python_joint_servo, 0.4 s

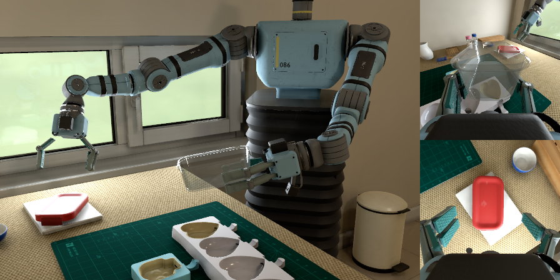R joints 53 49 26 49 -73 -62, 487 -589 115, 47 7 -88, 26 -96 7, 120. L joints 50 -14 33 67 -63 -89, 559 -126 160, 24 -94 -26, -97 -25 0, 76. Torso joints 328. Camera 1371 34 456, -94 -24 -25, -24 97 -1
right.servo_j([0.930, 0.853, 0.459, 0.859, -1.268, -1.080])
right.gripper.move(0.120)
left.servo_j([0.871, -0.241, 0.574, 1.177, -1.107, -1.562])
left.gripper.move(0.076)
torso.move(0.328)

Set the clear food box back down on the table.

right.servo_j([0.940, 0.850, 0.429, 0.857, -1.253, -1.098])
left.servo_j([0.877, -0.240, 0.545, 1.191, -1.099, -1.586])
left.gripper.move(0.066)
torso.move(0.372)
